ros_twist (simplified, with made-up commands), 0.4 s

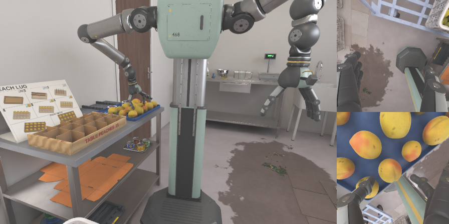R -208 -371 92, -18 16 -97, -70 67 24, 75, tips 0 -47 145, 23 101 130, 0 45 147, -23 102 129. L 432 365 255, 0 0 -100, 0 -100 0, 126, tips 0 76 145, 23 -74 147, 0 -74 147, -23 -74 147. Base. Camera 1098 89 421, -95 -17 -27, -18 98 2

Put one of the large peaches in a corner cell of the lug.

right_twist: {linear: {x: -0.009, y: 0.007, z: -0.093}, angular: {x: 0.00, y: -0.01, z: 0.01}}
right_gripper: {position: 0.058}
right_thumb: {thumb_x: 0.000, thumb_y: 0.026, thumb_z: -0.001}
right_index: {index_x: 0.000, index_y: -0.004, index_z: 0.004}
right_middle: {middle_x: 0.000, middle_y: -0.025, middle_z: -0.002}
right_ring: {ring_x: 0.000, ring_y: 0.000, ring_z: 0.000}
left_twist: {linear: {x: 0.000, y: 0.000, z: 0.000}, angular: {x: 0.00, y: 0.00, z: 0.00}}
left_gripper: {position: 0.126}
left_thumb: {thumb_x: 0.000, thumb_y: 0.000, thumb_z: 0.000}
left_index: {index_x: 0.000, index_y: 0.000, index_z: 0.000}
left_middle: {middle_x: 0.000, middle_y: 0.000, middle_z: 0.000}
left_ring: {ring_x: 0.000, ring_y: 0.000, ring_z: 0.000}
cmd_vel: {linear: {x: 0.000, y: 0.000}, angular: {z: 0.000}}
